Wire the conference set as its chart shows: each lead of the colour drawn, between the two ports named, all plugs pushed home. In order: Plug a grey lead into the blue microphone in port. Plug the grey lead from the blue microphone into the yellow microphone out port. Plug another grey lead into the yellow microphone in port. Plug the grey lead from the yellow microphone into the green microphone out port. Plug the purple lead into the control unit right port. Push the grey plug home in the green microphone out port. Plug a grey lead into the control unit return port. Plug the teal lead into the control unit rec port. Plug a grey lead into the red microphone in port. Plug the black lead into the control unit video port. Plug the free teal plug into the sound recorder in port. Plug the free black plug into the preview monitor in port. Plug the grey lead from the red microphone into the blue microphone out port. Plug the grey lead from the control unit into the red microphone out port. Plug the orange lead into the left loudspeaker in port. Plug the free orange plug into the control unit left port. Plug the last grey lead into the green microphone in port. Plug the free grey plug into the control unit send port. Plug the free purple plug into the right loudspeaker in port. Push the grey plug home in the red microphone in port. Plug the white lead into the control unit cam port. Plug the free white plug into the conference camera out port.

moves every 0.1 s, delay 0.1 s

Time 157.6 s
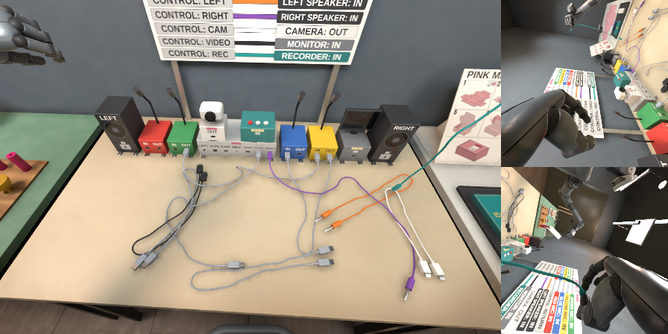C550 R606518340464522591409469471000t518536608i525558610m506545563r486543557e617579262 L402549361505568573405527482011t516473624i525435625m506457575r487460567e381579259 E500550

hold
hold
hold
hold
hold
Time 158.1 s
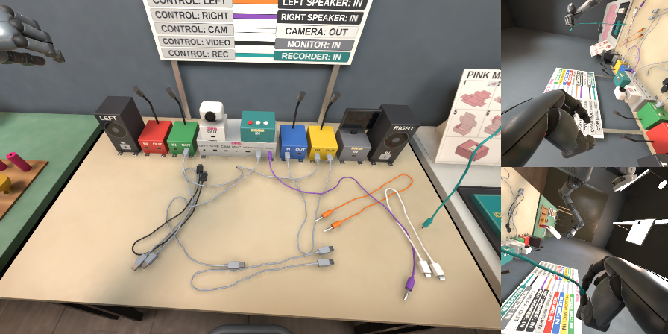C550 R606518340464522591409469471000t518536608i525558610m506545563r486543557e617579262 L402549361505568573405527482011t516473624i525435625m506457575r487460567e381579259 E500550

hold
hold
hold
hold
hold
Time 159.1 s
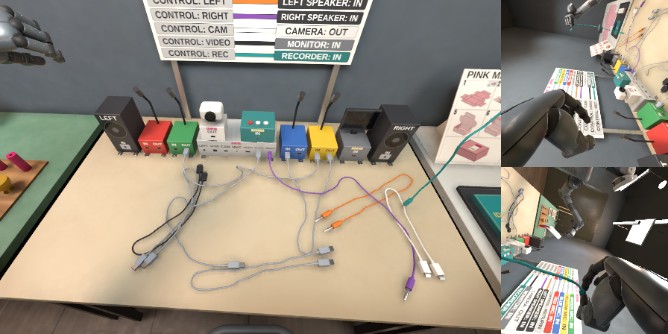C550 R606518340464522591409469471000t518536608i525558610m506545563r486543557e617579262 L402549361505568573405527482011t516473624i525435625m506457575r487460567e381579259 E500550

hold
hold
hold
hold
hold
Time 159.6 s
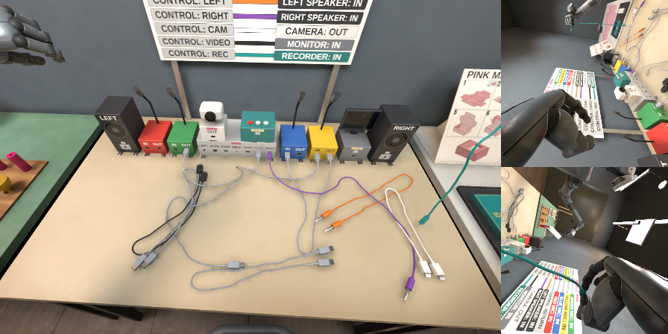C550 R606518340464522591409469471000t518536608i525558610m506545563r486543557e617579262 L402549361505568573405527482011t516473624i525435625m506457575r487460567e381579259 E500550

hold
hold
hold
hold
hold
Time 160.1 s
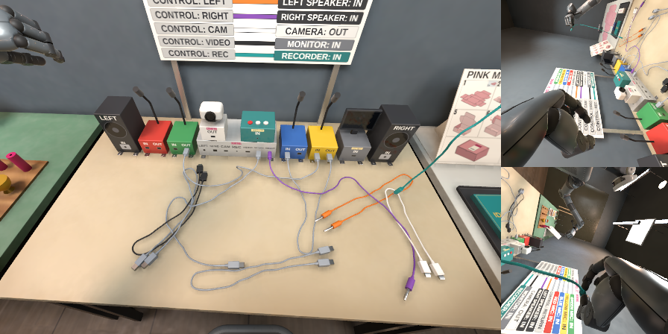C550 R606518340464522591409469471000t518536608i525558610m506545563r486543557e617579262 L402549361505568573405527482011t516473624i525435625m506457575r487460567e381579259 E500550

hold
hold
hold
Rt504519488
hold
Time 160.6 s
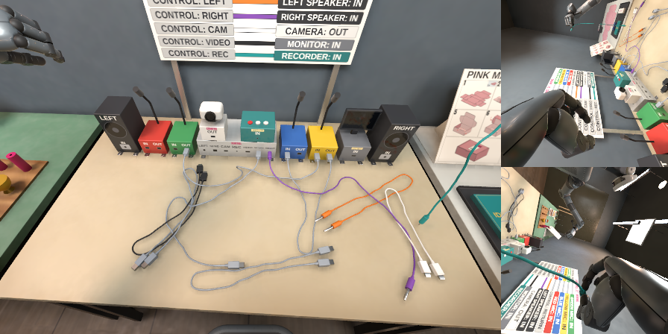C550 R606518340464522591409469471000t518536608i525558610m506545563r486543557e617579262 L402549361505568573405527482011t516473624i525435625m506457575r487460567e381579259 E500550

hold
hold
hold
hold
hold
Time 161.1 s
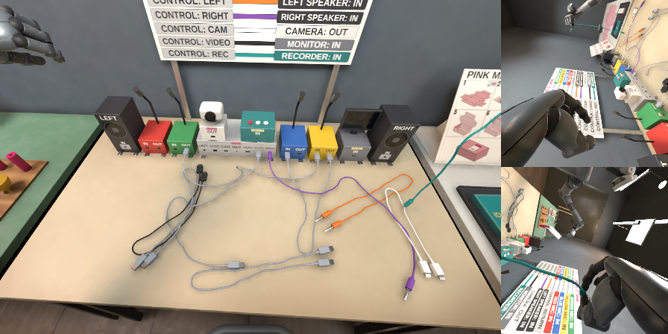C550 R606518340464522591409469471000t517536608i525558610m506545563r486543557e617579262 L402549361505568573405527482011t516473624i525435625m506457575r487460567e381579259 E500550

hold
hold
hold
hold
hold
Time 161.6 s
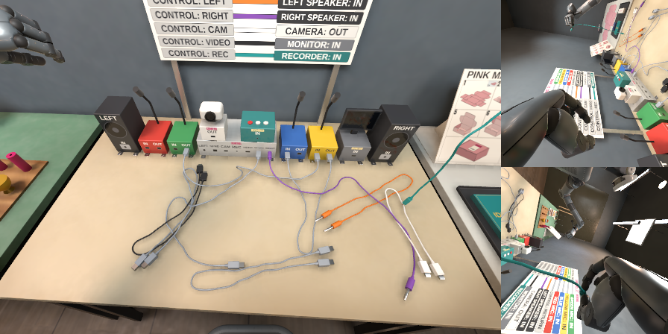C550 R606518340464522591409469471000t517536608i525558610m506545563r486543557e617579262 L402549361505568573405527482011t516473624i525435625m506457575r487460567e381579259 E500550

hold
hold
hold
hold
hold
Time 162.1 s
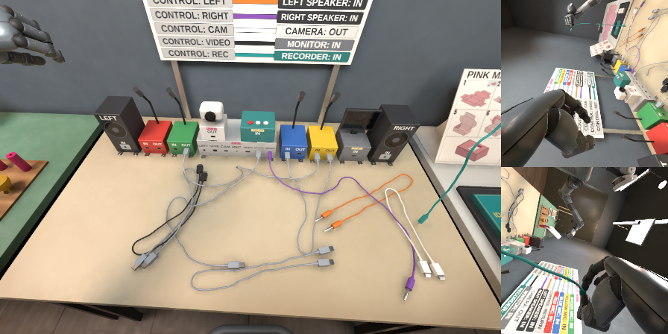C550 R606518340464522591409469471000t517536608i525558610m506545563r486543557e617579262 L402549361505568573405527482011t516473624i525435625m506457575r487460567e381579259 E500550

hold
hold
hold
hold
hold
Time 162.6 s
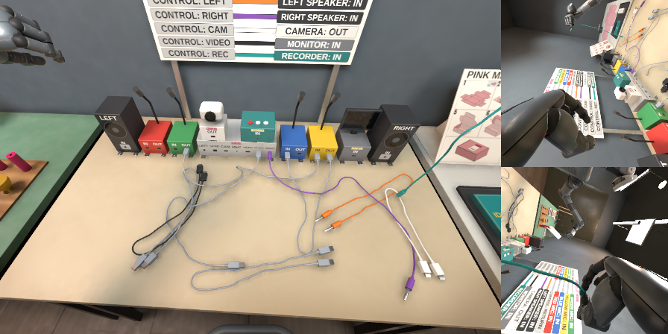C550 R606518340464522591409469471000t517536608i525558610m506545563r486543557e617579262 L402549361505568573405527482011t516473624i525435625m506457575r487460567e381579259 E500550

hold
hold
hold
hold
hold
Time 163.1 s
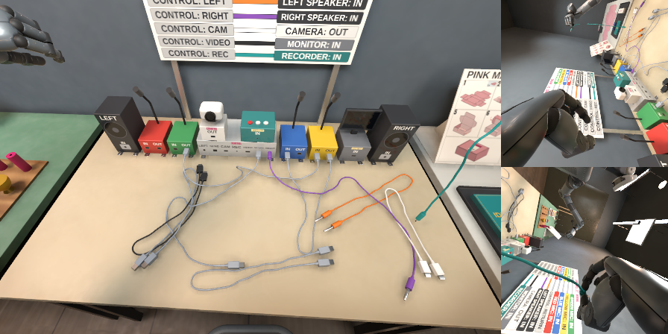C550 R606518340464522591409469471000t517536608i525558610m506545563r486543557e617579262 L402549361505568573405527482011t516473624i525435625m506457575r487460567e381579259 E500550

hold
hold
hold
hold
hold
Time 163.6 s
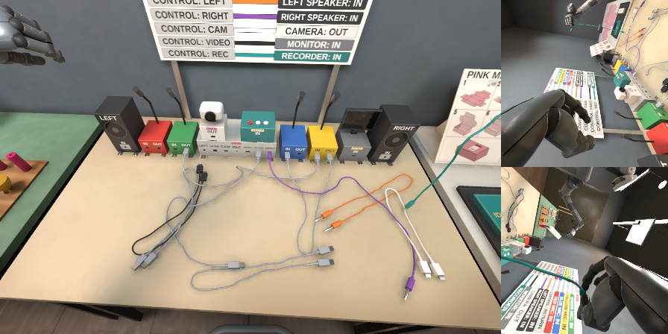C550 R606518340464522591409469471000t517536608i525558610m506545563r486543557e617579262 L402549361505568573405527482011t516473624i525435625m506457575r487460567e381579259 E500550

hold
hold
hold
hold
hold
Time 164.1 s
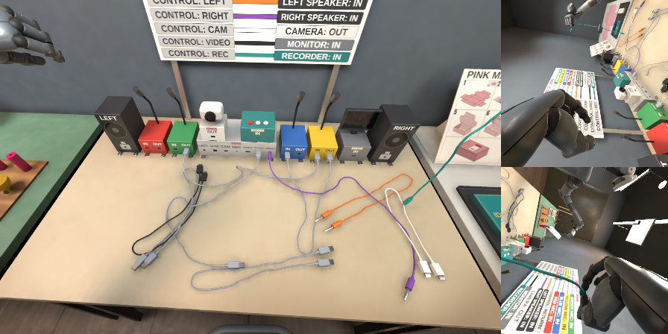C550 R606518340464522591409469471000t517536608i525558610m506545563r486543557e617579262 L402549361505568573405527482011t516473624i525435625m506457575r487460567e381579259 E500550

hold
hold
hold
hold
hold
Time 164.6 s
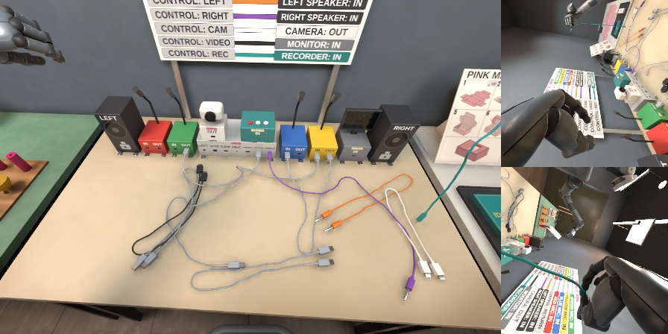C550 R606518340464522591409469471000t517536608i525558610m506545563r486543557e617579262 L402549361505568573405527482011t516473624i525435625m506457575r487460567e381579259 E500550

hold
hold
hold
hold
hold
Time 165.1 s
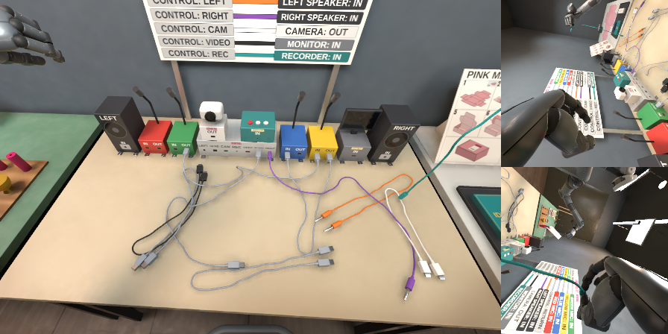C550 R606518340464522591409469471000t517536608i525558610m506545563r486543557e617579262 L402549361505568573405527482011t516473624i525435625m506457575r487460567e381579259 E500550

hold
hold
hold
hold
hold
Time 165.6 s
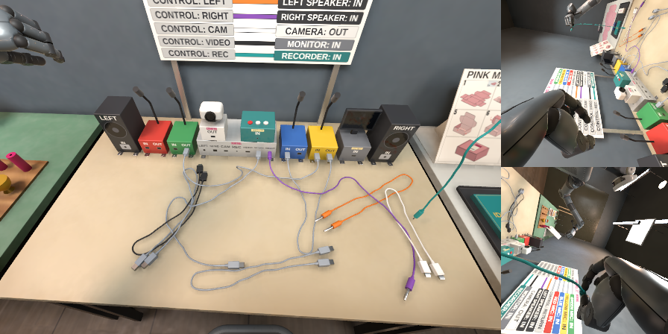C550 R606518340464522591409469471000t517536608i525558610m506545563r486543557e617579262 L402549361505568573405527482011t516473624i525435625m506457575r487460567e381579259 E500550

hold
R490500499
R478501498499501500500
R466501498498502499500
R457501497498502499500e495511498
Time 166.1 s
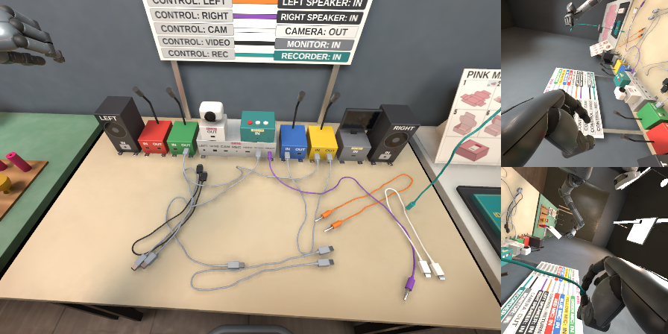C550 R599518340465523591409469473000t517536608i525558610m506545563r486543557e616581261 L402549361505568573405526482011t516473624i525435625m506457575r487460567e381579259 E500550

R451502497497502499500e494511499
R447502497497502499500
R446502497498502499500
R447502496498501499500
R446502496497501499500
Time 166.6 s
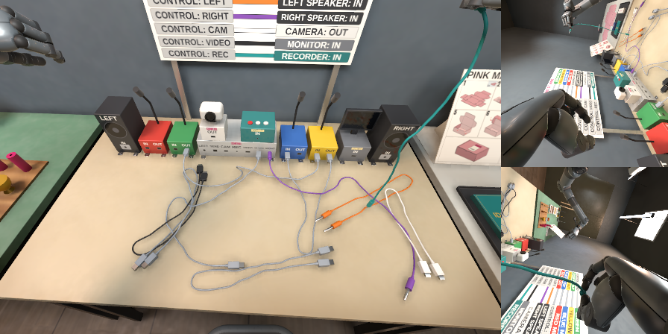C550 R571520338469529591407470478000t517536608i525558610m506545563r486543557e614585260 L402550361505568573405526482011t516473624i525435625m506457575r487460567e381579259 E500550

R446502497497502499500e501494507
R446502497498502500500
R445501497498501500500
R445502497498501499500
R447505497497502499500
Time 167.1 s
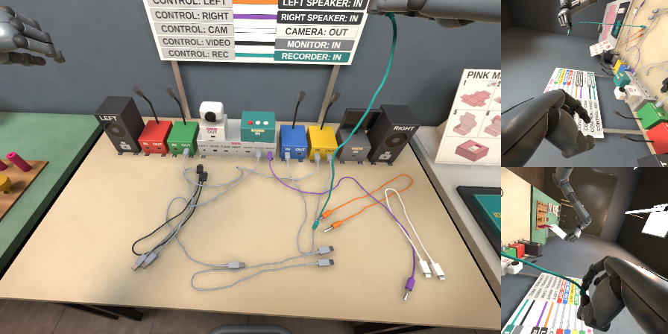C550 R542521337473534590406470483000t517536608i525558610m506545563r486543557e616580263 L402550361505568573405526482011t516473624i525435625m506457575r487460567e381579259 E500550

R449512498497502499500e501477517
R451519500497502500500e497482518
R457529503497503500500e495490515
R464537504496503499500
R473544505496502499500
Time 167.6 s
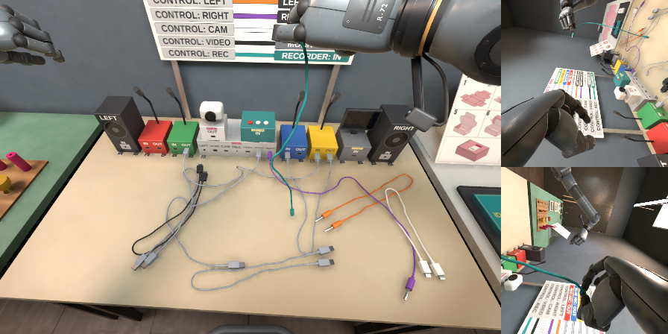C550 R516532337479541589405472491000t517536608i525558610m506545563r486543557e616568272 L402549361505568573405526482011t516473624i525435625m506457575r487460567e381579259 E500550

R479548507496502499500
R482549508496503499500
R483550507496503499500
R483550508496503500500
R483549508496503500500e487523500
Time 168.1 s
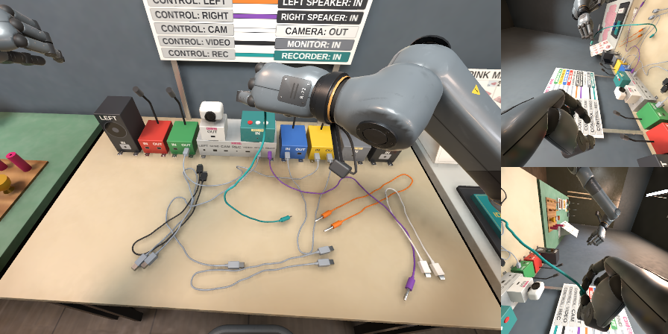C550 R505559341484547587404473497000t517536608i525558610m506545563r486543557e611576274 L402549361505568573405526482011t516473624i525435625m506457575r487460567e381579259 E500550

R484550508496503499500e487522499
R485550510496503499500e485523498
R486550513495503499500e484523498
R487550515495503499500
R489549517495503499500e478530492
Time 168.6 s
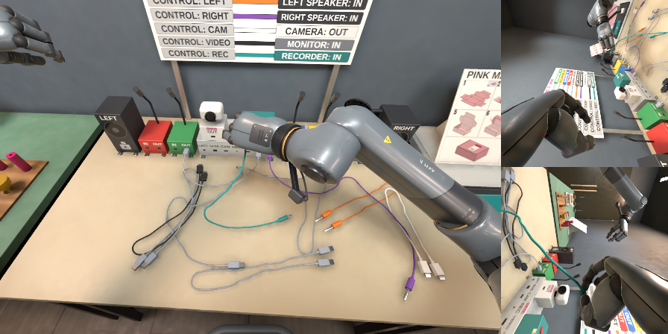C550 R496587347490555583404474505000t517536608i525558610m506545563r486543557e603590274 L402549361505568573405526482011t516473624i525435625m506457575r487460567e381579259 E500550

R491548519495503499500
R493548521495504499500
R494547523496504500500e484512501
R494548523495503500500e484508504
R494547523495503500500e483507505
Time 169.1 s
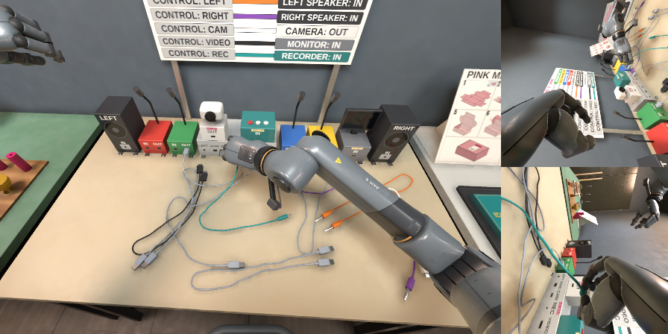C550 R492614358496562579404476514000t517536608i525558610m506545563r486543557e592601272 L402549361505568573405526482011t516473624i525435625m506457575r487460567e381579259 E500550

R494544522496503500500
R495541522496503500500e478511502
R496534521497502500500e480508504
R498526520498501500500
R500518519499501500500
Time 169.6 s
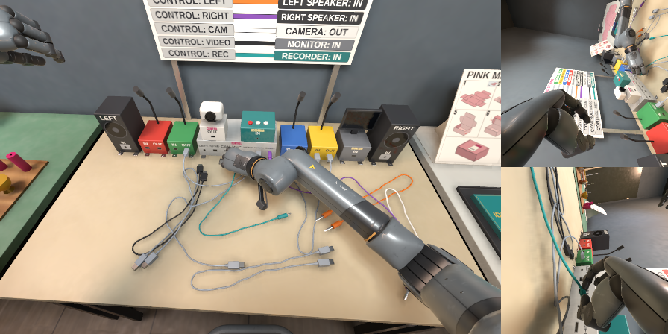C550 R489637370500567574405478520000t517536608i525558610m506545563r486543557e582606274 L402549361505568573405527482011t516473624i525435625m506457575r487460567e381579259 E500550

R501511516
R501506511
R500502507
R500501503
hold
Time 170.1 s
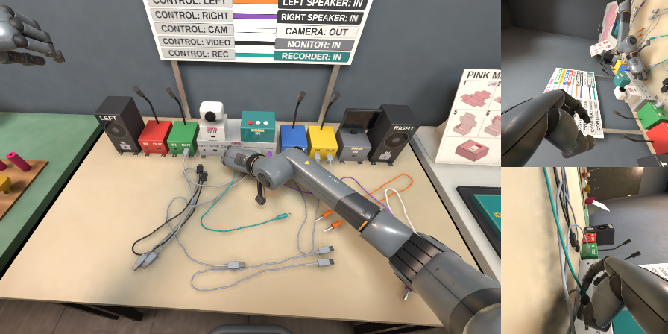C550 R489641376501568574405478521000t517536608i525558610m506545563r486543557e578604279 L402549361505568573405526482011t516473624i525435625m506457575r487460567e381579259 E500550

hold
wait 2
R498499501501498500500
R496498503502496500500
R498499504
R500499505
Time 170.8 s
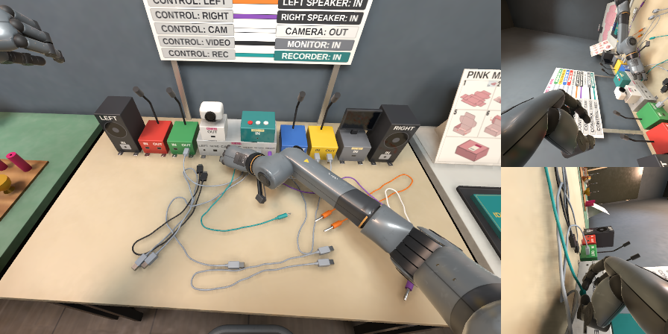C550 R488641378498566575404478518000t517536608i525558610m506545563r486543557e579602281 L402549361505568573405527482011t516473624i525435625m506457575r487460567e381579259 E500550

R500500504
R500500504
hold
R500499502
hold
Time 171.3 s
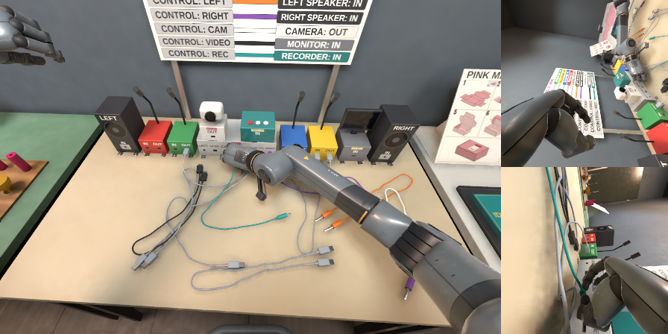C550 R489641379498566575404478518000t517536608i525558610m506545563r486543557e578601283 L402549361505568573405527482011t516473624i525435625m506457575r487460567e381579259 E500550

hold
R499500501
hold
hold
R500500501
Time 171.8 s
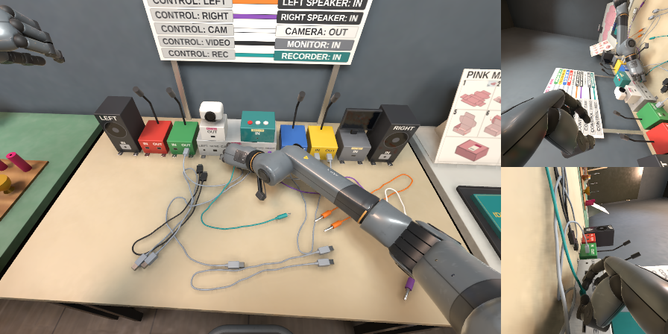C550 R488641380498566575404478518000t518536608i525558610m506545563r486543557e578601283 L402549361505568573405527482011t516473624i525435625m506457575r487460567e381579259 E500550

hold
R500500503
R501500505
R501501506
R501501507e500492508
R500501507
R501501508
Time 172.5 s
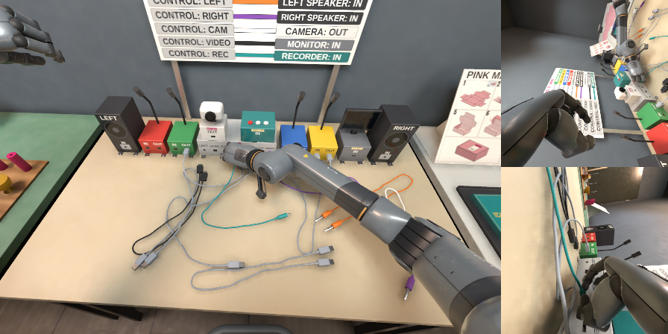C550 R489641381498566575404478518000t518536608i525557609m506545563r486543557e578599285 L402549361505568573405527482011t516473624i525435625m506457575r487460567e381579259 E500550

R501501509
R501501511
R501501511i499482488
R501501510
hold
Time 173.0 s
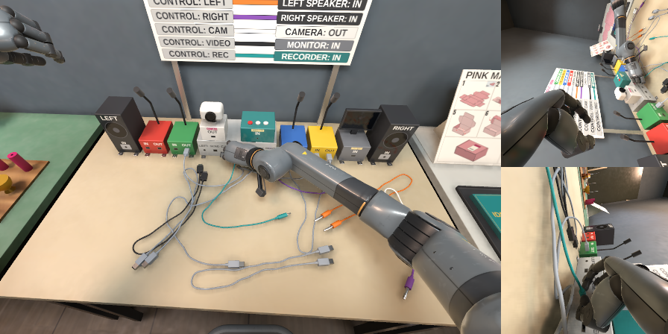C550 R489641383498566575404478518000t518534607i525557608m506545563r486543557e578597288 L402549361505568573405527482011t516473624i525435625m506457575r487460567e381579259 E500550

hold
R500501501
R501500498
R500500496
R500500495
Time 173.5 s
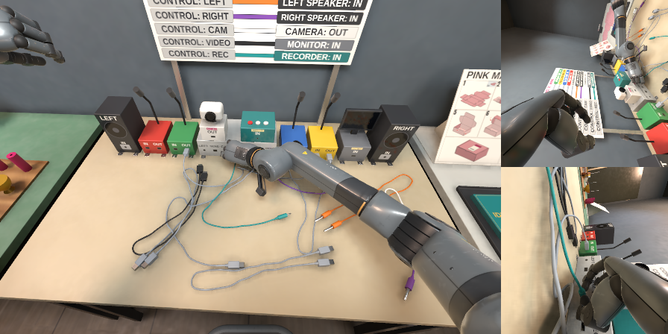C550 R489641383498566575404478518000t518535608i525557609m506545563r486543557e578598286 L402550361505568573405527482011t516473624i525435625m506457575r487460567e381579259 E500550

R500499495
hold
hold
Rt503515491i499486490
Rt501505497i500495497
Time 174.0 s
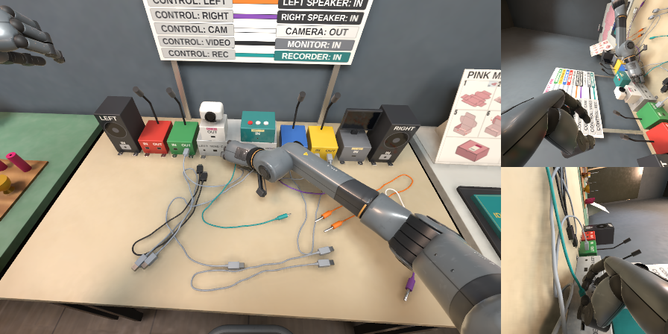C550 R489641382499566575404478518000t517536608i525557609m506545563r486543557e578598285 L402550361505568573405527482011t516473624i525435625m506457575r487460567e381579258 E500550

Rt500499500i500501500
hold
Rt500497500i500503500
Rt500497500i500503500
Rt501495500i501505500m500500502r500499502
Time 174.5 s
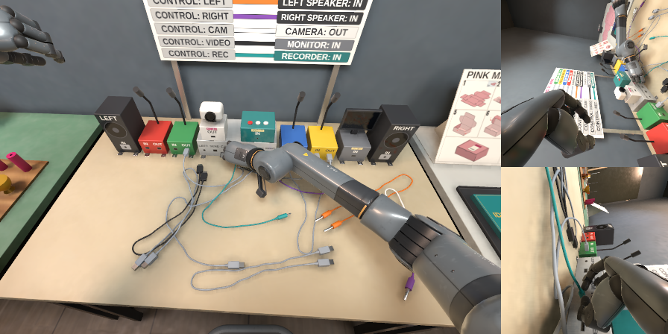C550 R489641382498566575404478518001t516534608i525558610m506545563r486543557e578599285 L402549361505568573405527482011t516473624i525435625m506457575r487460567e381579259 E500550

Rt501497500i500503500m500499506r500499505
Rm500498507r500499505
Rm500499507r500499505
R500500499m500500506r500499505
R500501495m500501504r500499504
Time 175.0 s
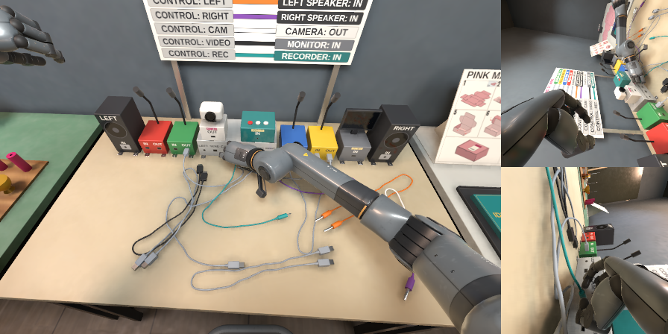C550 R489641382498566575404478518006t517530608i525563610m506543571r487542562e578599285 L402550361505568573405527482011t516473624i525435625m506457575r487460567e381579259 E500550

R499502491i500500499r500499503
R499501490
R500500492
R500500496
hold
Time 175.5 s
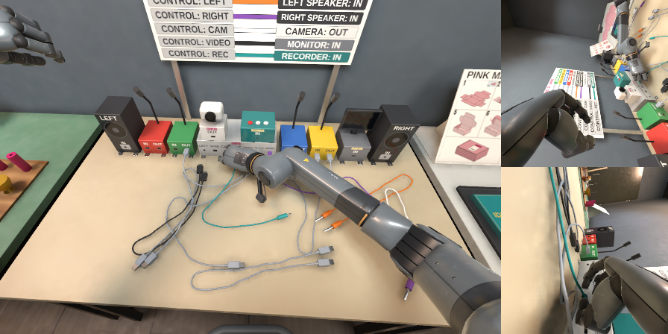C550 R488641378498566575404478518007t517530608i525562609m506544574r487540566e579602282 L402550361505568573405527482011t516473624i525435625m506457575r487460567e381579259 E500550

hold
Rt500503499i500498500
Rt500505499i499496500
hold
Rt500503500i499495500
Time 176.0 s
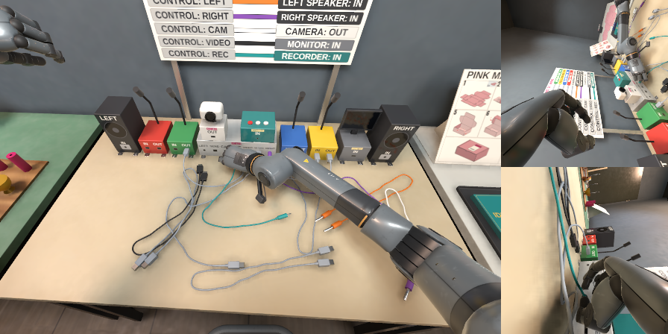C550 R488641378498566575404478518002t517533607i525560609m506544574r487540566e579602281 L402550361505568573405527482011t516473624i525435625m506457575r487460567e381579259 E500550

Rt500502500i499495500
Rt500502500
Rt500503500i499495500
Rt500503500i499495500
Rt500504500i500498500
Rt501504498i500496497
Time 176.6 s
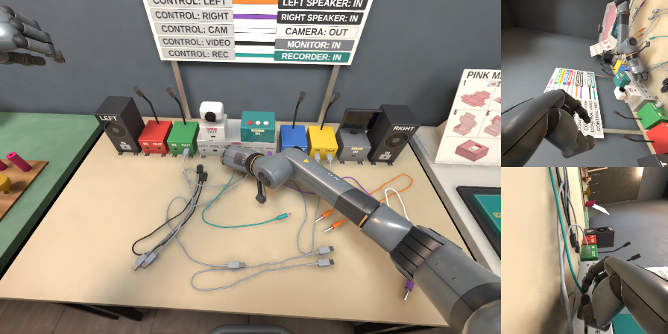C550 R488641377498566575404478518000t517536608i524553610m506544574r487540566e579602282 L402550361505568573405527482011t516473624i525435625m506457575r487460567e381579259 E500550

Rt502512494i499489492m500500498r500500498
Rt504519489i499482487m500500497r500500497
Rt504520487i498480485m500500497
Rm500500497r500500497
Rt505519488m500500497r500500497
Rt505519489m500500497
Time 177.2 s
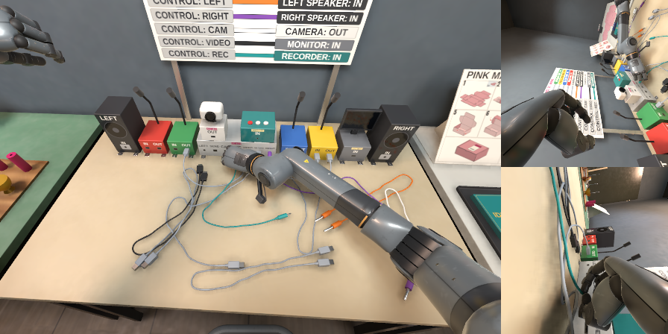C550 R488642377498566575404478518000t516539607i524551609m506544571r487540563e579602281 L402549361505568573405527482011t516473624i525435625m506457575r487460567e381579259 E500550

Rm500500497r500500497
Rm500500497
R499499503m500500497r500501497
R499499505m500500497
R500499508r500501498
R500499510
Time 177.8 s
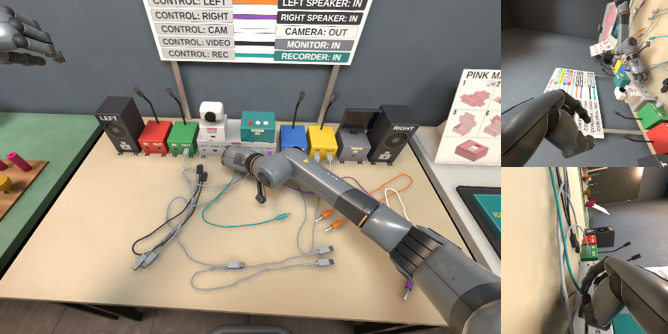C550 R488642378498566575404478518000t516539607i524551609m506544565r487541558e578602282 L402549361505568573405527482011t516473624i525435625m506457575r487460567e381579259 E500550

R500499510m500501499r500501499
R500499511
R501499512
R501499511e501493508
R501499506e502496504
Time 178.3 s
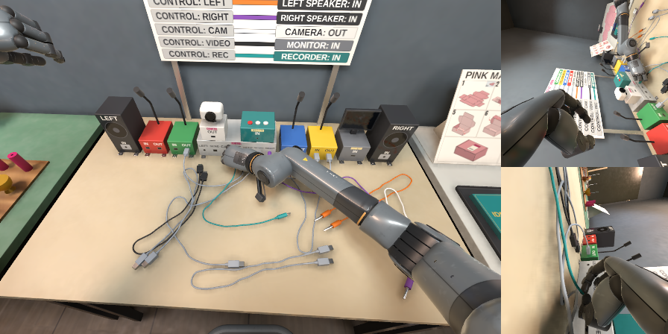C550 R488642379498567574404478518000t516538606i524551608m506545564r487542557e578601284 L402549361505568573405527482011t516473624i525435625m506457575r487460567e381579260 E500550

R501499502
R500499501
hold
hold
Ri499482486r500501500 L503514498498501501500
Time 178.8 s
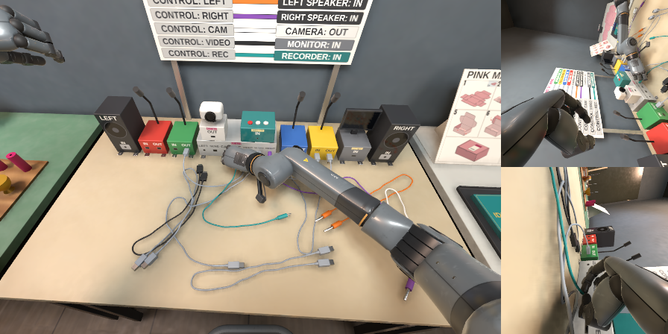C550 R488642378498566575404478518000t516539607i524551609m506545564r487542557e579601282 L402549361505568573405527482011t516473624i525435625m506457575r487460567e381579259 E500550

R499497501t504513493i499489491m500499502r500500502 L506529496495503503500
R499491497t502501498i500502497m500500506r500498506 L507539493493504504500
R499483491t501492501i501511500m500499510r500498506 L508545489492505505500
R499473482t501490502i501512500m500500509r500499506 L509546485492505505500
R502468475t500491502r500500505e509507485 L509544483492505504500
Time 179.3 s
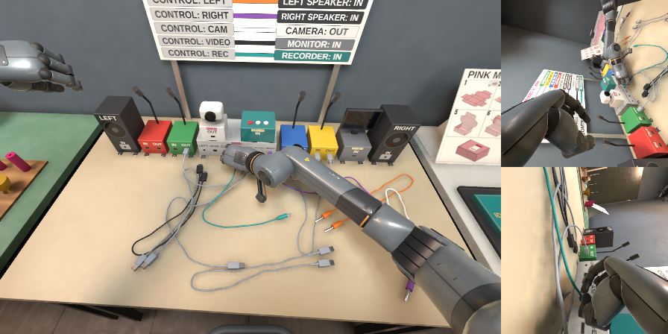C550 R488638376498566575404477517000t517538606i525554607m506544569r487541562e580602280 L405566357505575566403519485011t516473624i525435625m506457575r487460567e382584253 E500550

R506463476500501500500t500496500i500504500m500500502e512504487 L510544482492506504500
R512459480e515499490 L510545482492506504500
R518457487500501500500e518493495 L510544480492506503500
R522455492500501500500e520488500 L511541477492506503500
R524455494500502500500e520486503 L512540474492506503500
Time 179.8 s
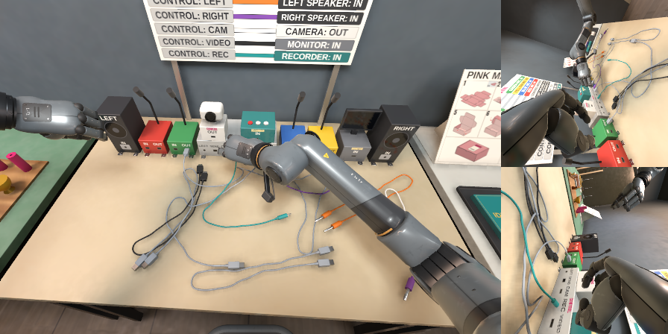C550 R492618365498566575404477518008t517529607i525564608m506544575r487541566e587603274 L410591347506584554401511494011t516473624i525435625m506457575r487460567e384590244 E500550

R525454495 L512540473492507503500
R525454496499501500500 L512538472492507503500
R524454496499501501500 L513537470492507502500
R525455495e517481503 L513534467493507501500
R525455495500501500500e517478504 L513532466493508501500
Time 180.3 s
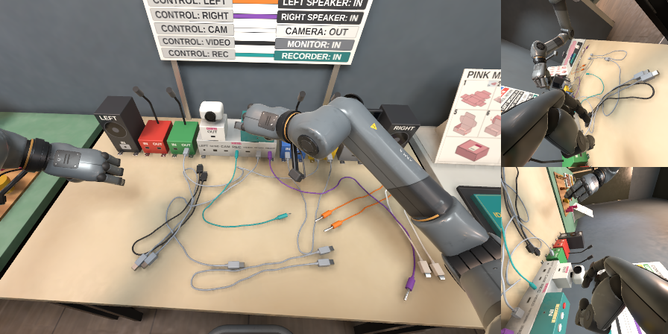C550 R506592362499567575405476520008t517529607i525564608m506544575r487541566e597595275 L417613331507591540400505505011t516473624i525435625m506457575r487460567e386594233 E500550

R526455495500502500500e515479503 L514531464493508501500
R528457496e514481502 L514529463493507501500
R530459496499501500500e515482499 L514526463493507501500
R532461495499502501500e515482497 L514522464493507500500
R535463495 L513518468494506499500
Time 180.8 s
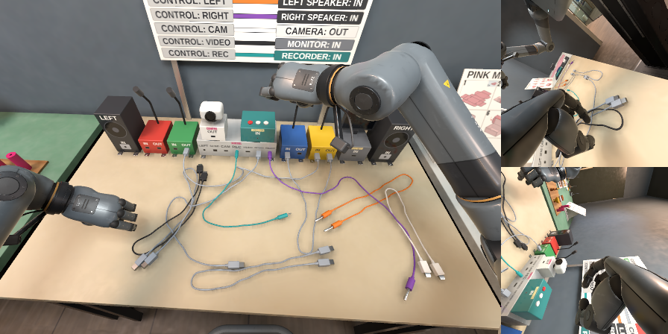C550 R521568359501567574406476522008t517529607i525564608m506544575r487541566e606584276 L425629310510596527402505518011t516473624i525435625m506457575r487460567e388595219 E500550

R537466495500502500500 L511515472495506499500
R541472496499502500500 L508509478496504500500
R545478497499502501500 L506506484497503500500
R548487497499502501500 L504504492
R549496498499502500500 L501502497
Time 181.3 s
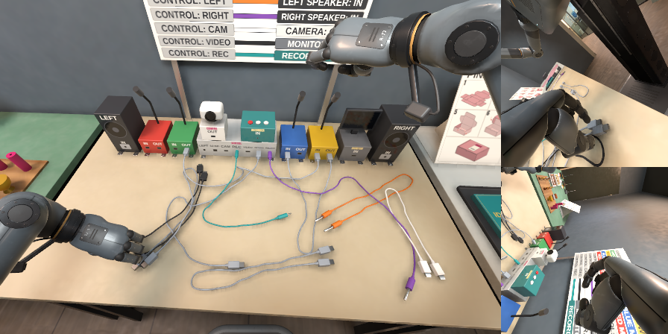C550 R542551356502567574407474526008t517529607i525564608m506544575r487541566e614577270 L430636296513597519404508527011t516473624i525435625m506457575r487460567e390593211 E500550

R547500499500502500500 L500500499
R542501499500502500500
R535501498499502500500
R528501499499502500500
R516501500
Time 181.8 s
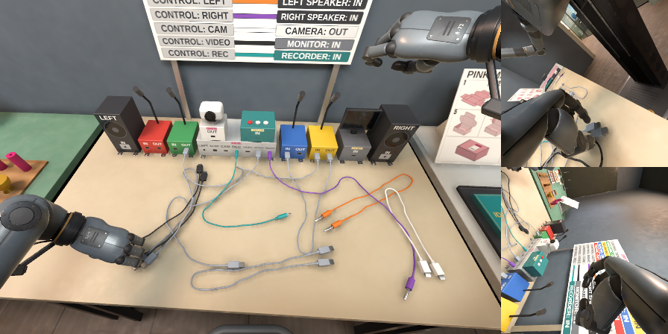C550 R566549355503568573408473528008t517529607i525564608m506544575r487541566e618580258 L430636295513597518404508527011t516473624i525435625m506457575r487460567e390593210 E500550

hold
hold
hold
hold
hold
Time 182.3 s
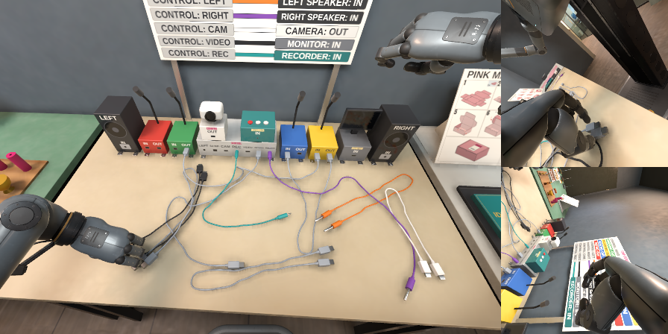C550 R570549355504568573408473530008t517529607i525564608m506544575r487541566e618580257 L430637295513598518404508527011t516473624i525435625m506457575r487460567e390593210 E500550

L507503502500501500500t501495500i500504500
L514505504500502500500
L515506504500502500500t500495500i499504500
L514506503500502500500t500496500i500505500
L509508502t500496500
